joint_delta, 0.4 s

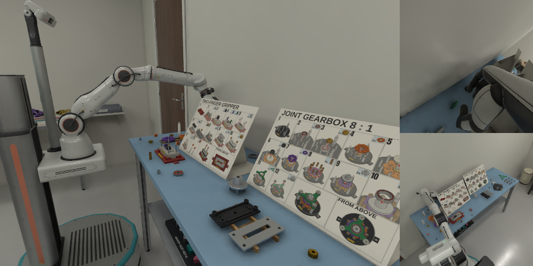R joints 9 43 57 -55 73 49, 808 -222 90, 0 0 -100, 40 -92 0, 23, tips 24 35 155, 24 98 157, 9 62 106, -14 57 94, -30 55 85. Torso joints 417. Base. Camera 160 -1260 387, 43 86 -26, 89 -45 -1

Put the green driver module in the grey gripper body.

R500500511500487513500t500500500m500500500r500500500l501500500
